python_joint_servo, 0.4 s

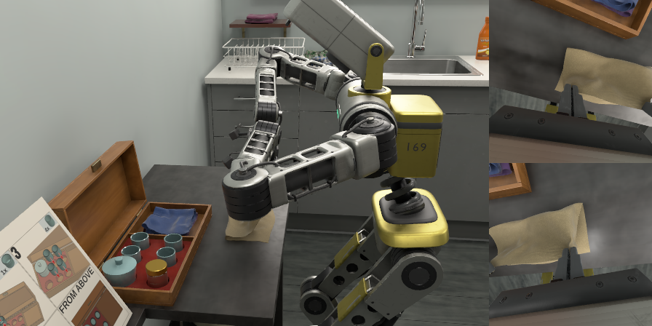R joints 105 30 -110 129 -94 71 -87, 323 -74 856, 10 4 -99, 8 -100 -3, 3. L joints 80 38 -86 134 74 -94 100, 314 99 859, 15 -1 -99, 7 -100 2, 1. Torso joints 335. Base. Camera 178 1212 1452, 13 -91 -38, -99 -13 -3
right.servo_j([1.829, 0.531, -1.922, 2.247, -1.639, 1.240, -1.511])
right.gripper.move(0.003)
left.servo_j([1.399, 0.664, -1.501, 2.346, 1.299, -1.640, 1.738])
left.gripper.move(0.001)
torso.move(0.335)
base.move(0.000, 0.000, 0.000)

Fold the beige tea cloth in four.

right.servo_j([1.797, 0.488, -1.986, 2.302, -1.732, 1.219, -1.396])
right.gripper.move(0.005)
left.servo_j([1.342, 0.632, -1.574, 2.406, 1.182, -1.649, 1.832])
left.gripper.move(0.000)
